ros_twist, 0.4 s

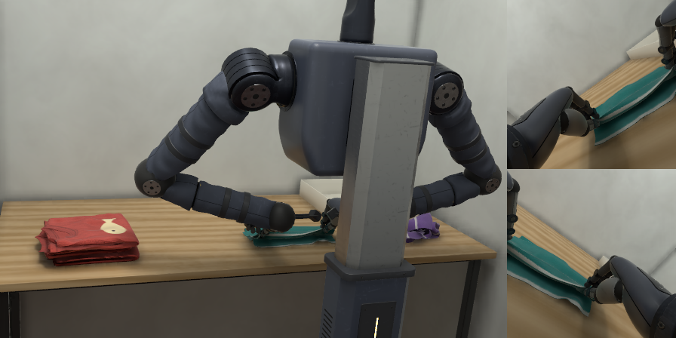R 343 -127 43, 54 7 -84, 84 3 55, 0, tips 14 40 126, 21 53 126, 4 52 126, -13 47 121, -28 49 110. L 337 66 43, 54 -7 -84, -84 4 -55, 0, tips 16 -39 125, 22 -52 126, 3 -50 125, -13 -48 121, -28 -48 110. Base. Camera -1134 630 610, 91 -32 -24, -32 -95 7

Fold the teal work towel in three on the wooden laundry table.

right_twist: {linear: {x: -0.020, y: -0.001, z: -0.038}, angular: {x: 0.00, y: 0.00, z: 0.00}}
right_gripper: {position: 0.000}
right_thumb: {thumb_x: 0.000, thumb_y: 0.000, thumb_z: 0.000}
right_index: {index_x: 0.000, index_y: 0.000, index_z: 0.000}
right_middle: {middle_x: 0.000, middle_y: 0.000, middle_z: 0.000}
right_ring: {ring_x: 0.000, ring_y: 0.000, ring_z: 0.000}
right_little: {little_x: 0.000, little_y: 0.000, little_z: 0.000}
left_twist: {linear: {x: -0.025, y: 0.000, z: -0.037}, angular: {x: 0.00, y: 0.00, z: 0.00}}
left_gripper: {position: 0.000}
left_thumb: {thumb_x: 0.000, thumb_y: 0.000, thumb_z: 0.000}
left_index: {index_x: 0.000, index_y: 0.000, index_z: 0.000}
left_middle: {middle_x: 0.000, middle_y: 0.000, middle_z: 0.000}
left_ring: {ring_x: 0.000, ring_y: 0.000, ring_z: 0.000}
left_little: {little_x: 0.000, little_y: 0.000, little_z: 0.000}
cmd_vel: {linear: {x: 0.000, y: 0.000}, angular: {z: 0.000}}
